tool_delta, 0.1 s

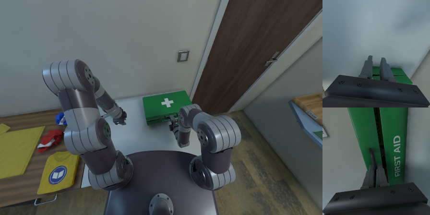R 80 731 427, -26 24 94, 5 97 -23, 10. L -262 667 356, 3 99 12, -21 -11 97, 24. Base. Head 0 54. Camera 839, 0 81 58, 100 0 0

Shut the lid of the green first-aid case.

R499505501500499501497 L500500500 B500500500 E500500
